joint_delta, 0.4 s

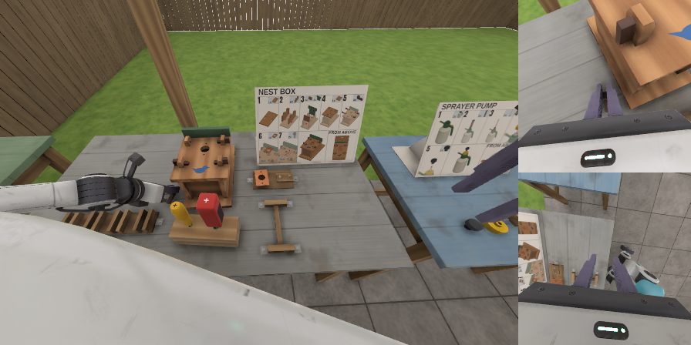R joints 131 59 -108 116 -63 98 127, 369 -264 327, 0 0 -100, -95 -32 0, 40. L joints 92 99 -132 128 -155 38 66, 376 417 38, 57 3 -82, 6 -100 0, 11. Torso joints 382. Base. Head 17 52. Camera 142 22 564, 59 18 -78, 29 -96 0

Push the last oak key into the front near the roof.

R501499500499501501500500 L509496657573633707561489 T499 B500500500 E500500
